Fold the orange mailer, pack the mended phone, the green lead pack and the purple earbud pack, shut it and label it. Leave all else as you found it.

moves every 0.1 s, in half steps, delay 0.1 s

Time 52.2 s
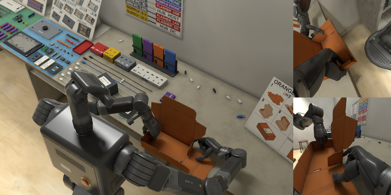C547 R545875506426566509479465591045t523507622i515592625m506544574r490540566l479539560e544827424 L488873526478596516421472555006t515468623i516436625m506457569r490459561l478460556e406832536

Rt492493500 Lt501488497i502516495m500500499l501500499
Lt501486496i502516495r500500499
Rt492491500i501500500 Lt502485495i503516495m500500499
Ri501501499 Lt502483494i503516494m500500498r499500499l500499499
Lt502482494i503516494
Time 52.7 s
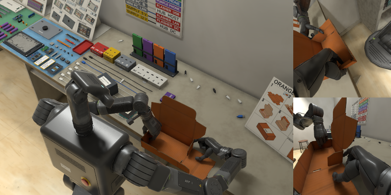C547 R545875506426566509479465591045t523507623i515591626m506544574r490540566l479539560e544827424 L488873526477596516421472555002t515466623i516442624m506456568r490459560l479460554e405832537

L499496498t502480493r500499499
Rt491491500 L499494498t502479492i502515493r500499499l500500499
Rt491491499 Lt502477491i502515493m500500498
Lt503476490i503516493r500500499
Lt503475490i503517493r500500499
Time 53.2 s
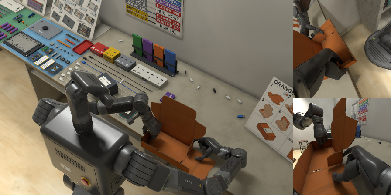C547 R545875506426567509479465591046t523507623i515592625m506544574r490540566l479539560e544827424 L488872526477596516422472555000t516465623i517446623m506455567r490458559l478459553e406832537

Rt491491500 Lt503474489i503518492m500501498l500499499
L498500501t502475489m500500498r500499498
L497506499497500497500t501480492i500514493m500500498l500499499
L497510499495500493500t500484494i498510495m500500498l500500499
Rt491491499 L499512498493500490500t500487496i497507497m500500498
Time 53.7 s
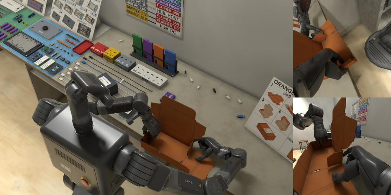C547 R545875506426566509479465591046t523507623i515592625m506544574r490540566l479539560e544827424 L488873526478596515421474555000t517465623i520446623m506454565r490457557l478458552e405832536

Rt491490499 L497514499494500492500t500488497i498504499r500500499
Rt492490499 L498514501t500489497i499501500m500501499
Li499499501
Rt493490499 Lt501489497
L498510501t501490497i500498500m500501500
